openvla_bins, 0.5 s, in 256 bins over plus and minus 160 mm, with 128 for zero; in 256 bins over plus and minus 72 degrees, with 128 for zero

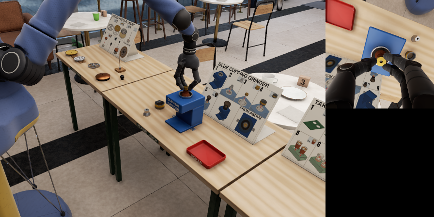R 121 -112 1447, -2 85 53, -80 -33 51, 14, tips 0 -19 175, 15 19 177, -15 18 177. Base. Camera 1683, 2 -84 -53

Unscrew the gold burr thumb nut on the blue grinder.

128 127 131 130 43 74 1 128 128 128 128 128 128 128 128 128 128 128 128
